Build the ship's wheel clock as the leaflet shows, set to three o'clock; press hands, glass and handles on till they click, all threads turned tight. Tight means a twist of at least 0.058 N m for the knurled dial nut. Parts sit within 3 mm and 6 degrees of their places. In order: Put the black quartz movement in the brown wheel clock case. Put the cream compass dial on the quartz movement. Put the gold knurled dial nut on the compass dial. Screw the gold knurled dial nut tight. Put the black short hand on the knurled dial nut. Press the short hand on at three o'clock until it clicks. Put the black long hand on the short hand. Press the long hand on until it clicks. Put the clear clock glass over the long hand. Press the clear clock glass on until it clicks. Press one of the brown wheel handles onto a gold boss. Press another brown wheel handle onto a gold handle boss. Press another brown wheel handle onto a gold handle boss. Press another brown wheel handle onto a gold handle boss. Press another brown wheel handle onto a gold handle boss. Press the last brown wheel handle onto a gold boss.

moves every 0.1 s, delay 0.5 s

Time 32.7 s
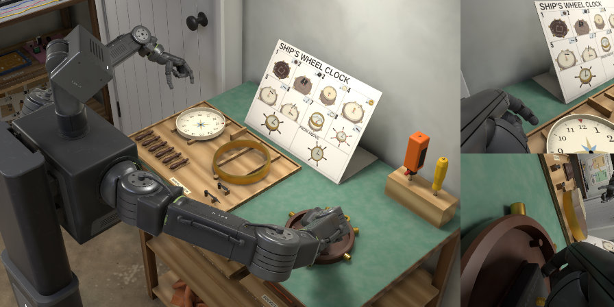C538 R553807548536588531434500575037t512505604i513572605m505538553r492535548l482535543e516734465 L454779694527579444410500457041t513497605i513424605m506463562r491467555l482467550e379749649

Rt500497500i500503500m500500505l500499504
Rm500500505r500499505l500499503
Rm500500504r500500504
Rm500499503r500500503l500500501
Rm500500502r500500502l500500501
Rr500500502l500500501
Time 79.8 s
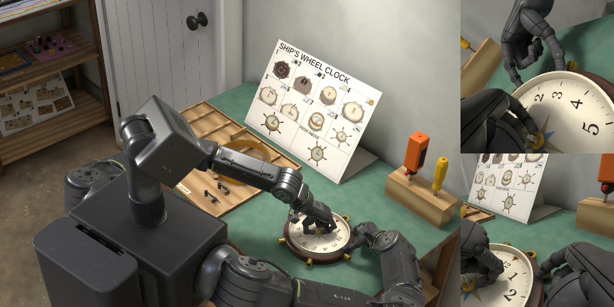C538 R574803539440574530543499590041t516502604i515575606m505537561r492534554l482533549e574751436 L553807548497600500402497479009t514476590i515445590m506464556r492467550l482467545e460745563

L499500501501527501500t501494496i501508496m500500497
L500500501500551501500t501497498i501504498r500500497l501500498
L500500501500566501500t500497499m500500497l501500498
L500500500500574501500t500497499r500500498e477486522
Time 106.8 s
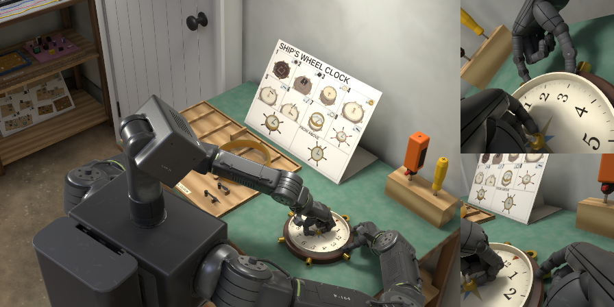C538 R573803539440574530543499590040t517503604i515575606m505537561r492534554l482533549e574751436 L553807549498600499407498464008t514475590i515447591m506464562r492467555l482467549e460747562

L500500501500547501500t501493497i502509496l501500498
L500500501500563501500i501506497m500500497
L499500500500573500500i501507497m500500497r500500498l501500498
L500500500500574499500r500500498
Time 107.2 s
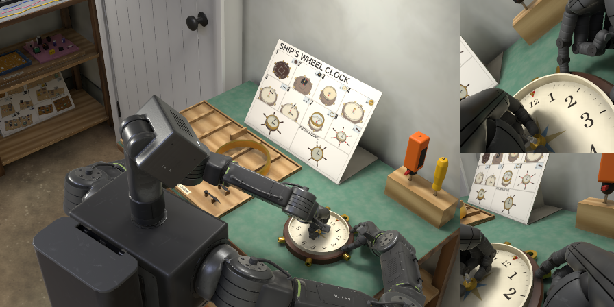C538 R574803539440574530543499590040t517503604i515575606m505537561r492534554l482533549e574751436 L554807549501600499443500418006t514474591i515447592m506463562r492467556l482467550e468749555

L500500500499571499500t501493497i502508496m500500497r500500498l500500498
L501500501499568498500r500500498l500500498
L502500501499568498500
L502499500498569498500t501495498i501506498m500500498
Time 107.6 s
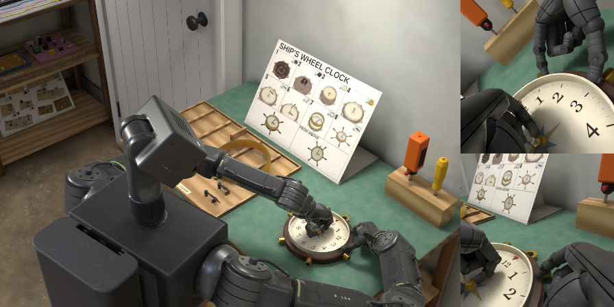C538 R573803540440574530543499590041t517503604i515575606m505537561r492534554l482533549e574751436 L554807549499600500412499452004t515473590i515450591m506463559r492467553l483467548e464747560

L501499498498562498500t500498499i500502499m500499500
L500499497497550498500t499500500i499499500m500500501r500500501l500500501
L499500497497523498500t499501500i499498500
L499500498498494499500t499502500i500497500e494500506
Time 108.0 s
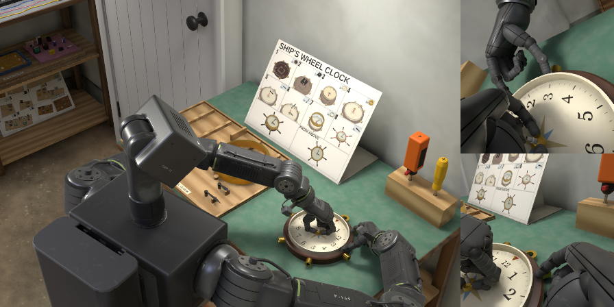C538 R573803540440574530543499590041t517503604i515575606m505537561r492534554l482533549e574751436 L554807549497600501403497526004t515473590i516449591m506463556r492467550l482467545e460746563

L498500500500465500500t499503501i500497500
L498500501500446500500t499503500
L497500500499437499500i499498500m500500501
L497500498498435498500r500500501l500500501e475491523
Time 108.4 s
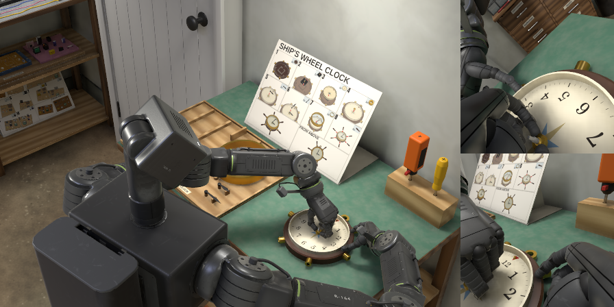C538 R573803539440574530543499590040t517503604i515575606m505537561r492534554l482533549e574751436 L554807549500600502437499578005t515474590i516449591m506463556r492467550l482467545e470750553

L497500497498434498500i499498501m500500501e485503510
L498500498499430497500t500499500
L499499500500426497500t500496500i500504501m500500506r500499504l500500504
L500499502501423497500e521515478
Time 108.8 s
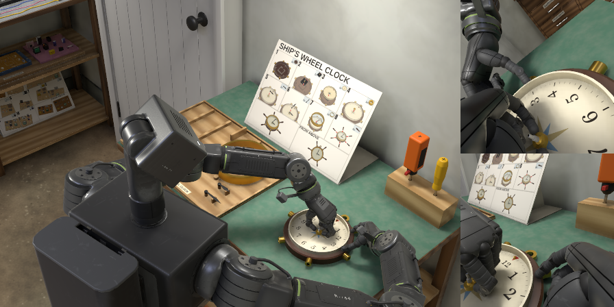C538 R573803540440574530543499590041t517503604i515575606m505537561r492534554l482533549e574751436 L554807550498600502415497552009t514477590i516446591m506463556r492467551l482467546e466749557

L500499502501428497500t500496500i500504501e529508473
L499499501501438498500i500498500
Lt500501500i500499500e522498480
L498500501501491500500t501500499i501504499m500500499r500500499l500500499
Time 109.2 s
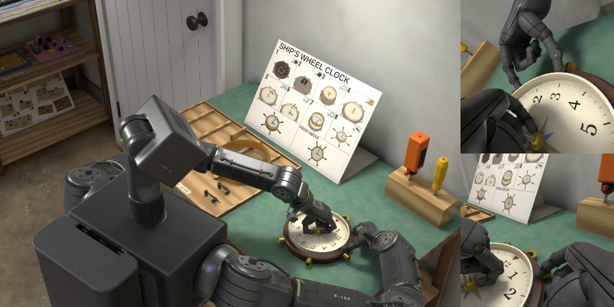C538 R573803539440574530543499590040t517503604i515575606m505537561r492534554l482533549e574751436 L553807548498600500401498483010t514477590i515445591m506463557r492467552l482467547e459748563

L499500501501521501500t501496498i501508497m500500497r500500497l500500498
L500501501501547501500t501495498i501508497l501500498
L500500500500564501500t500495498m500500497l501500498e473489527
L500500500500573501500t500494498i501507497m500500497r500500498l501500498
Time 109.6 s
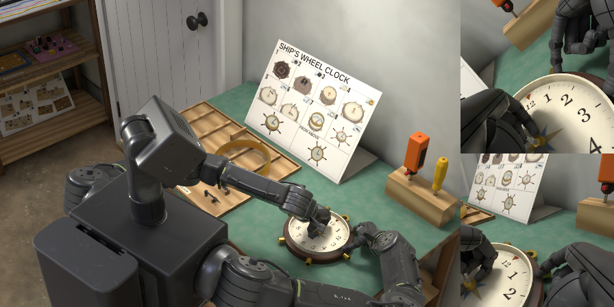C538 R573803539440574530543499590040t517503604i515575606m505537561r492534554l482533549e574751436 L554807549501600499438500421005t514473590i515447591m506463563r492466555l482467550e466751556

L500500500499575500500r499500498
L500500501499572499500t501493497i501509496m500500497r499500498l500500498
L501500501499570498500r500500498l500500498
L502500501499569498500
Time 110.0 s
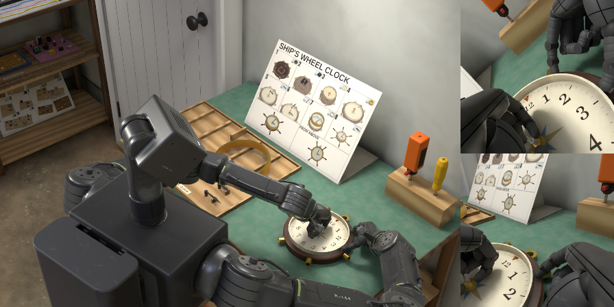C538 R573803540440574530543499590041t517503604i515575606m505537561r492534554l482533549e574751436 L554807549500600500423500436004t515474590i515449591m506463560r492466553l482467549e466750557

L502499500498569498500t501495498i501506498m500500499
L501500499497562498500t499498499i500502499m500500501l500500501
L500500497497551498500t499500500i500499500m500500501r499500501
L499500496497533498500t498501500i500498500
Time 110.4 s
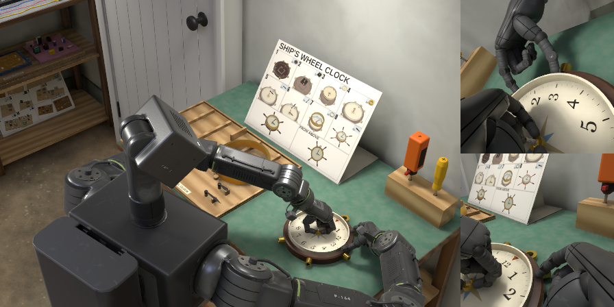C538 R573803540440574530543499590041t517503604i515575606m505537561r492534554l482533549e574751436 L554807549497600501400497509004t514473590i515450591m506463557r491466551l482467546e460746563

L499499497t499502500i500497500
Lt498503500i499497500
Lt499503500
Lt499502500
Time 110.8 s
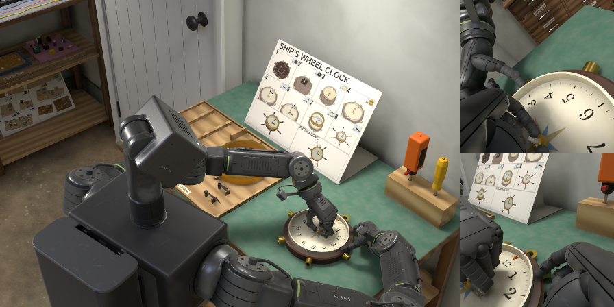C538 R573803539440574530543499590040t517503604i515575606m505537561r492534554l482533549e574751436 L554807549498600502430497571004t515474590i515450591m506463556r492466550l482467546e467750555

Lt500501500i500498500m500500502r500500502l500500501
L499500500500498500500t501500500m500500504r500500503
L499501500500488500500m500500504l500500501e485501518
L499501501500475500500m499500503l500500501
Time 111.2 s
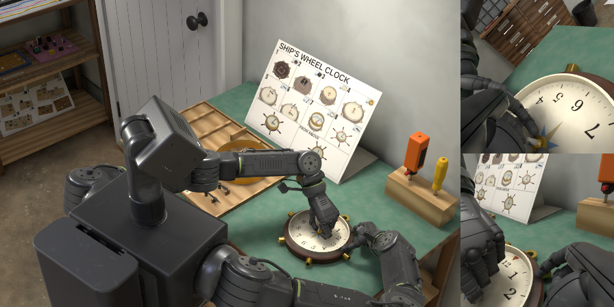C538 R573803540440574530543499590040t517503604i515575606m505537561r492534554l482533549e574751436 L554807548500600500446500584009t514477590i515446591m506463557r491466551l482467546e476749547

L498501502501458500500r500500502l501500501
L497501502500444499500m500500501l501500501
L496501500499437499500m500500501l501500501
L496501498498436498500i499499501l500500501e475487524
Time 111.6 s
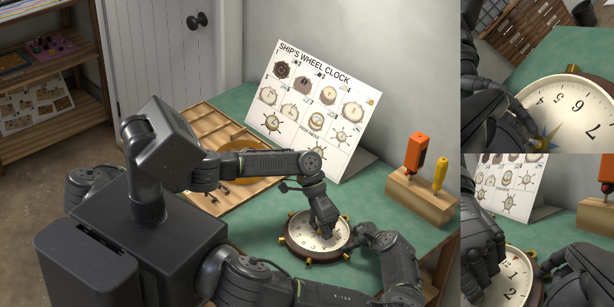C538 R573803540440574530543499590040t517503604i515575606m505537561r492534554l482533549e574751436 L555807548500600500446500584011t514478590i515444591m506463559r491466553l482467547e476749547

L497501498498435497500i499498502l500500501e485499511
L498500499499434497500t500499501i499500502
L499500500500439497500t500496501i500503502
L500500502501448497500t500495500i500503501
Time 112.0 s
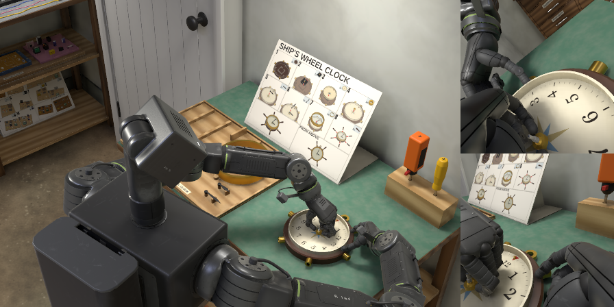C538 R573803540440574530543499590040t517503604i515575606m505537561r492534554l482533549e574751436 L555807550498600503415497552011t514478590i515445590m505464561r491466555l482467549e466748557

L500500502501464498500i500504501
Li500499501
Lt500501500i500501500
Lt501494497i501507497m500500499r500500499l500500499
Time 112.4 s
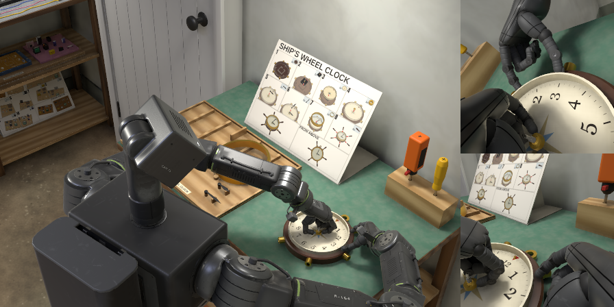C538 R573803539440574530543499590040t517503604i515575606m505537561r492534554l482533549e574751436 L553807549498600500401498485010t514477590i515445591m505464562r491466555l482467550e460746563

L500500501500507500500t502487493i503513493m500500497r500500497l501500498
L500500500500517500500t501488494
L500500500500529500500i500512494m500500497l501499498
L500500499500538500500t503488494m500500497r500500498l501500498e492491509
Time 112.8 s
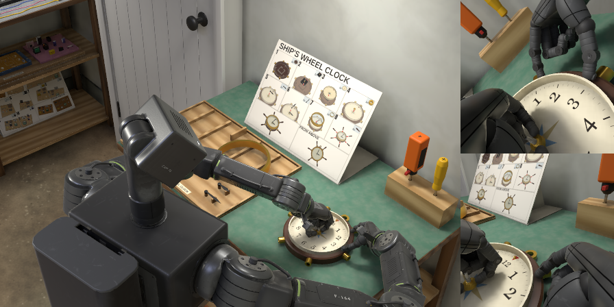C538 R573803539440574530543499590040t517503604i515575606m505537561r492534554l482533549e574751436 L554807549500600500414500449005t514474591i515448591m505464562r491466555l482467550e462749560

L500500501500543500500t504487494i496511494r500500498l500500498
L500501502500546500500t503485492i501515491m500500498r500500498l500500498
L500501502500543499500t502484491i502516490m500500498r500500498l500500498
L501501501499538499500t502482490i501517489m500500498r500499498
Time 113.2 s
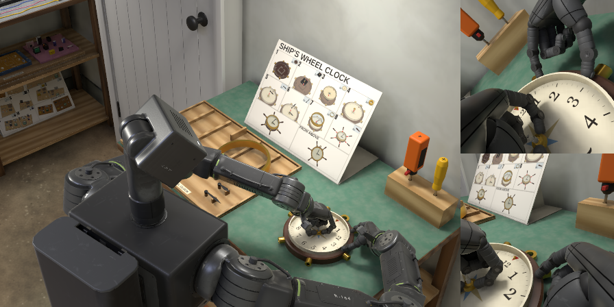C538 R573803540440574530543499590041t517503604i515575606m505537561r492534554l482533549e574751436 L554807549500600500410500457002t513472589i523452590m505463559r491466553l482467548e461749561

L501501501499527499500m500500498r500499498l500499498
L500501502499516499500m500499498r500499498
hold
hold
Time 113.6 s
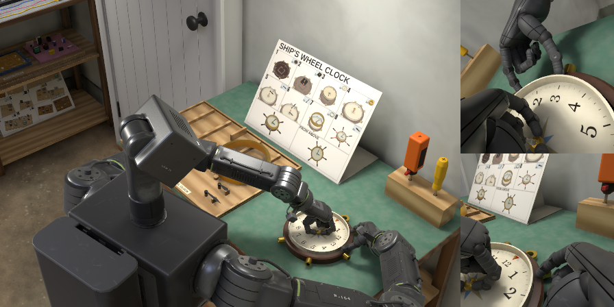C538 R573803539440574530543499590040t517503604i515575606m505537561r492534554l482533549e574751436 L554807548499600500400499501003t515472590i518451592m505463556r492466550l482467545e459746563

L500501501
hold
L499500501
hold
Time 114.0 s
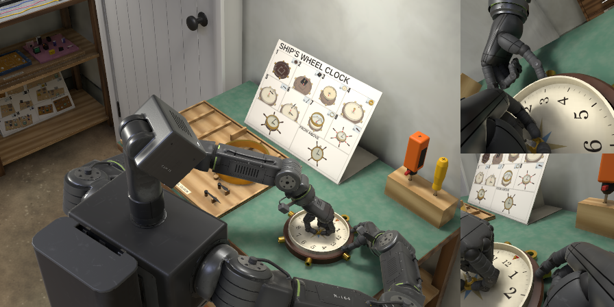C538 R573803539440574530543499590040t517503604i515575606m505537561r492534554l482533549e574751436 L554807548500600500404500529003t518472590i515451592m505463553r492466548l482466543e460748562

hold
hold
L499500500t498483491i504517488r500499499l500499500
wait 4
Lt498490495i502511493
Lt500499500i500501500
Lt500501500i500499500
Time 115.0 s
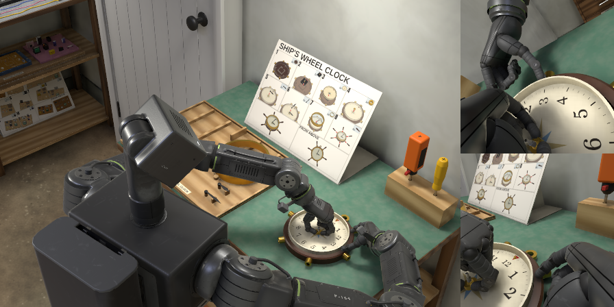C538 R573803540440574530543499590040t517503604i515575606m505537561r492534554l482533549e574751436 L554807548500600500405500530003t518472591i515451592m505462553r492465547l482465543e460748562

Lt500502500i500498500
Lt500503500i500497500
Lt500503500i500497500
Lt499505500i499493500m500501503r500501502l500500501
Lt498503500m500500505r500501505l501502504
Lt497502500i499494499m500500505r500501505l500501503
Lm500500505l500502504
Li500499500m500500502r500500502l500500502
Li500502500m500500503r500500502
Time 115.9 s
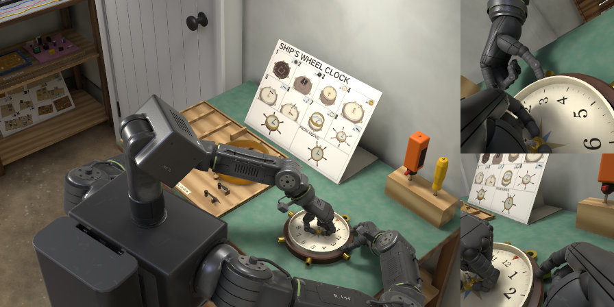C538 R573803540440574530543499590040t517503604i515575606m505537561r492534554l482533549e574751436 L554807548500600500405500530008t518475591i515448592m505462553r492465547l481465543e460748562

Lm500500503l500500501
Li500502500m500500503r500500502l500500501
Lm500500503
Lm500500501l501501502
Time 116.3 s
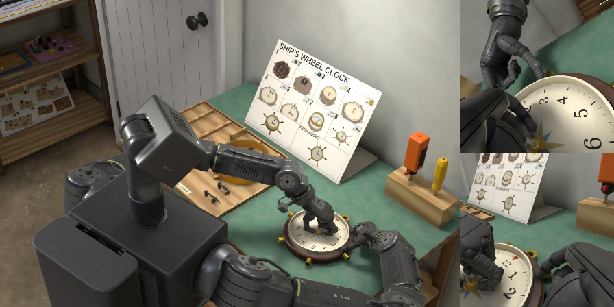C538 R573803540440574530543499590040t517503604i515575606m505537561r492534554l482533549e574751436 L554807548500600500405500530013t515478591i514441591m505463559r492466552l482467547e460748562

hold
L500500501500496500500
L500501502500489500500
L499501503500478500500
L498501503500466500500
L498501502500456500500
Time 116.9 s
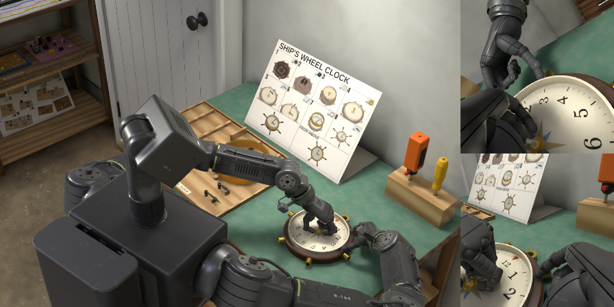C538 R573803540440574530543499590040t517503604i515575606m505537561r492534554l482533549e574751436 L554807548500600500405500530012t515478591i514443591m505463563r492466555l482467549e460748562

L498501501500451500500
L499500501501452499500t500496500i500504501
L500500501501458499500
L500500501501468499500t500496500i500504501
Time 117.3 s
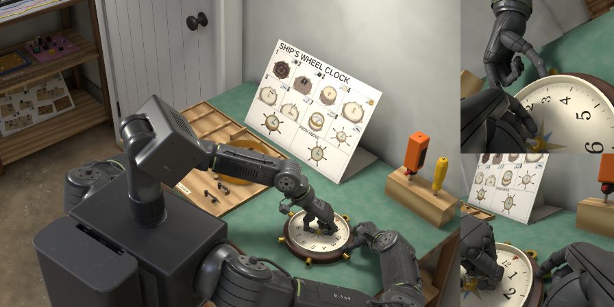C538 R573803540440574530543499590040t517503604i515575606m505537561r492534554l482533549e574751436 L554807549500600500402500521012t515478591i514444591m505463563r492466555l482468550e459747563

Li501505501
Lt500499500i501505500
L499501500500497500500t500500499i500502499
L499501500500502500500t501493496i501507496m500500498r500500499l500499498
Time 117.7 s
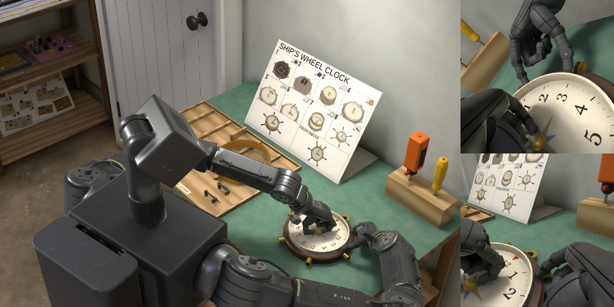C538 R573803540440574530543499590040t517503604i515575606m505537561r492534554l482533549e574751436 L553807549499600499403499474010t514477591i515445591m505463563r492466555l482468550e460746563

L499501500500508500500t502486492i502512492m500500497r500500497l500500498
L499500500500515500500t502484492i503514491e496495505
L500500500500521500500t502484492i502516490m500500497l501500498
L500500499500525500500t502484492r500500498
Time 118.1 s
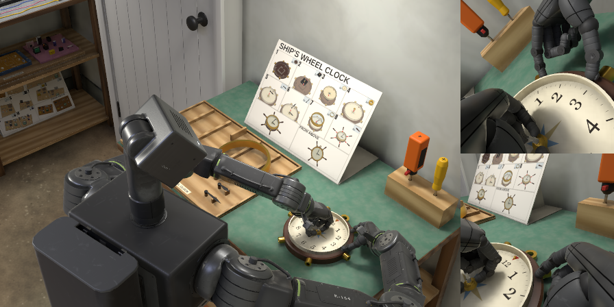C538 R573803540440574530543499590040t517503604i515575606m505537561r492534554l482533549e574751436 L554807549501600500414501449005t514474591i515450592m505463563r492466555l482468550e462748561

L500500500500527500500m500500497r500500498l501500498
L500500500500527500500i503517489r500500498l500500498
L500501500500525500500
L500500500500520500500m500500498r500500498l500500498
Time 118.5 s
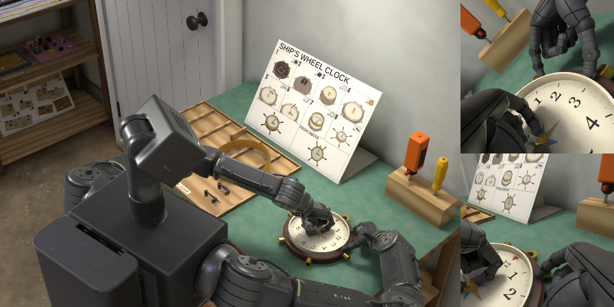C538 R573803540440574530543499590040t517503604i515575606m505537561r492534554l482533549e574751436 L554807549500600500411501454004t515473589i518450591m505463560r492466553l482467548e461748561

hold
hold
Lm500500498r500499498l500499499
L499501500500501499500
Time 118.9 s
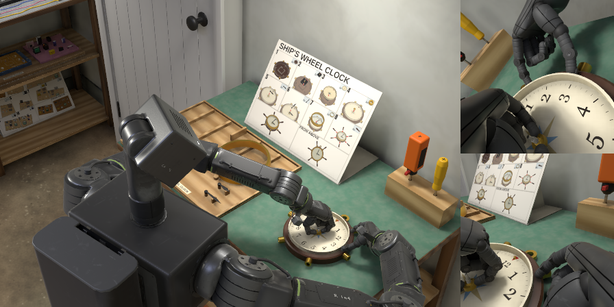C538 R573803540440574530543499590040t517503604i515575606m505537561r492534554l482533549e574751436 L554807549500600500402500480004t515473590i515450592m505463557r492466551l483467546e460746563

hold
Lm500499499r499499499l500499499
hold
Lt500490496i502510495
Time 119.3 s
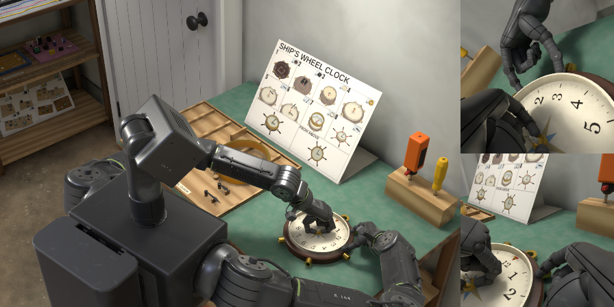C538 R573803540440574530543499590041t517503604i515575606m505537561r492534554l482533549e574751436 L554807549500600500400500497004t516473590i515450592m505463555r492466549l482467544e459745563

Lt500499500i500501500m500501501r501501500l500501501
Lt500501500i500499500
Lt500502500i499498500
Lt500503500i500498500
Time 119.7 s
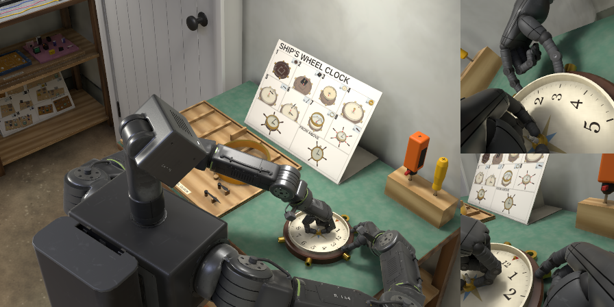C538 R573803540440574530543499590040t517503604i515575606m505537561r492534554l482533549e574751436 L554807549501600500400501498004t516473590i515450592m505462553r492465547l482466543e459745564

Lt500503500i500497500
Lt500503500i500495500
Li499495501
L500500501t500501500i499496501
Li499497501
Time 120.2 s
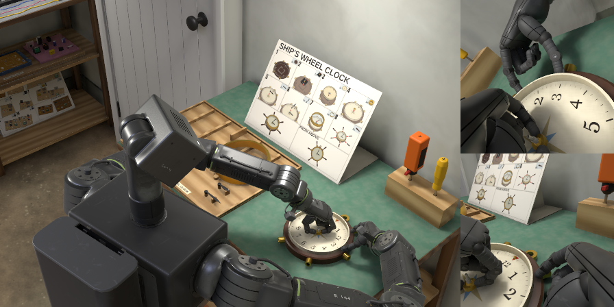C538 R573803540440574530543499590040t517503604i515575606m505537561r492534554l482533549e574751436 L554807549501600500400501498006t516475590i515449591m505463554r492466547l482466544e459746564

hold
hold
hold
L499501500500493501500i500499501
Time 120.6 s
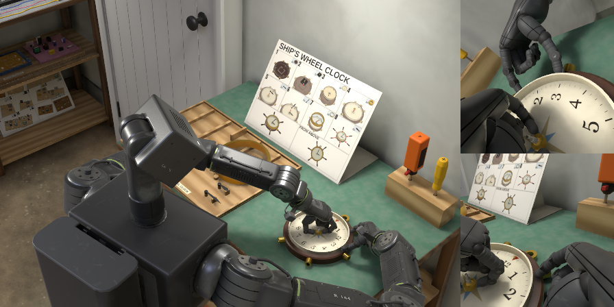C538 R573803540440574530543499590040t517503604i515575606m505537561r492534554l482533549e574751436 L554807549501600500400501498011t516478590i515445591m505463554r492466547l482466544e459746564

L499501499500484501500e503498498
L498501499500472501500i500499502
L498500500500463500500t499498500i500502501m500500508r499501508l501501506
L499500501500463499500t499495500i500504500
L499501501500468499500i500505500m500500507
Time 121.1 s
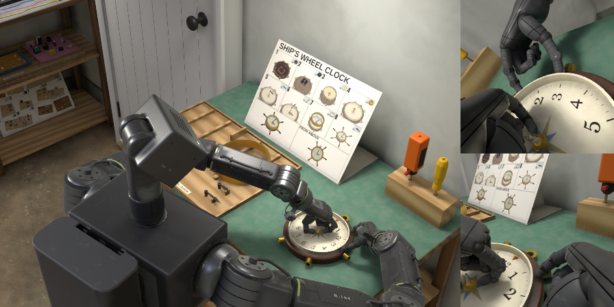C538 R573803540440574530543499590040t517503604i515575606m505537561r492534554l482533549e574751436 L554807549501600500400501498012t516478590i514444591m505463554r492466547l482466544e459746564

L499501501500479499500i501505500
L499500501t500503500i501504500
Lt500499499i500502499
L500500500500500500500t501492496i501508496m500500498r500499498l500499499
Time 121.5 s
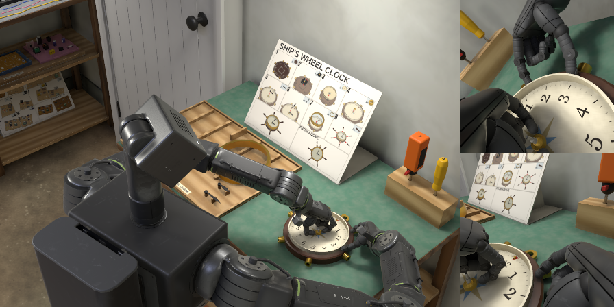C538 R573803539440574530543499590040t517503604i515575606m505537561r492534554l482533549e574751436 L554807549500600500405500470010t515477590i515445591m505464558r492467551l482467547e460746563

L499500500500509500500t502485493i503513492m500500497r500500497l500500498
L500500500500519500500t501488494e495494506
L500500500500531500500t501486494i503514492m500500497r500500498l501500498
L500500500500539500500r500500498l501499498
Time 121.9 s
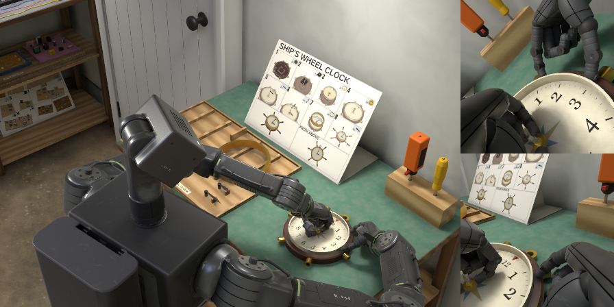C538 R573803540440574530543499590040t517503604i515575606m505537561r492534554l482533549e574751436 L554807549501600500414501449006t514475590i516449592m505464562r492467555l482468550e462748561

L500501499500545500500t501486493i503515491m500500497r500500498
L500501499500546500500t501485492i504517490r500500498l500500498
L500500499500543499500m500500497r500500498l500500498
L500500498500536499500r500500498
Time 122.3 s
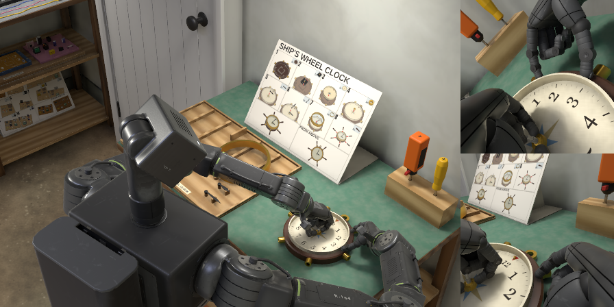C538 R573803540440574530543499590040t517503604i515575606m505537561r492534554l482533549e574751436 L554807549500600500409500458004t515473590i515449591m505464560r492467552l482467548e462747561

L500500498499525499500t499485492m500500498r500499498l500499498
hold
Lt498485491m500499498
hold
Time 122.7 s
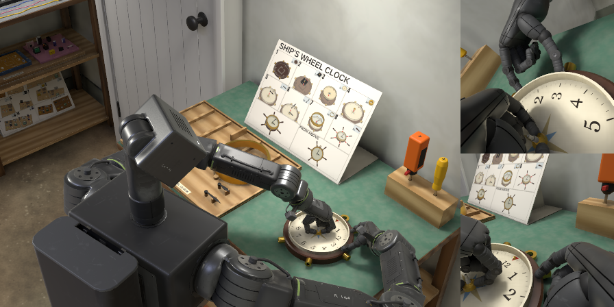C538 R573803540440574530543499590041t517502604i515575606m505537561r492534554l482533549e574751436 L554807549499600500400499503003t517472590i515449591m505464556r492466550l482467545e460745563

L499501498500501500500
Lr500499499l500499499
L499500500500500500500
hold
